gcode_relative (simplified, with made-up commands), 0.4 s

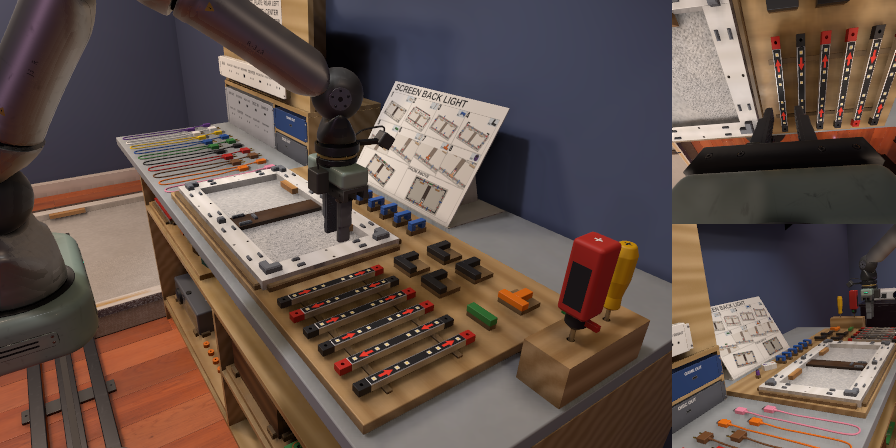R 514 -227 141, 0 0 -100, 0 -100 0, 30. Camera 133 -839 502, 47 76 -44, 85 -53 0

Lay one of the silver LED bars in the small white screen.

G91 G1 X3.4 Y8.4 Z-56.2
